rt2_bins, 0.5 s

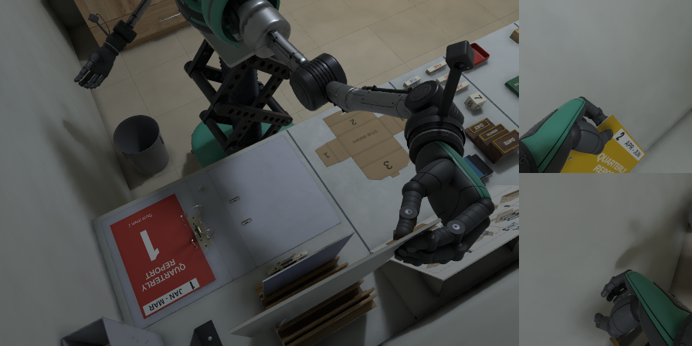R 478 -159 915, 71 65 25, 56 -33 -76, 30, tips 15 24 124, 21 70 125, 4 70 125, -12 70 121, -27 72 109. L 239 890 1473, 99 8 12, 11 -98 -19, 0, tips 18 -44 122, 21 -56 125, 7 -53 124, -12 -49 120, -28 -53 109. Base. Camera 406 918 1824, -22 -42 -88, -84 54 -5

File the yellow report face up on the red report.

0 128 128 128 128 128 128 174 128 128 128 128 128 128 128 128 128 128 128 128 128 128 128 156 75 100 79 128 119 255 128 128 128 128 129 127 128 128 127 128 128 128 128 128 128 128 128 128
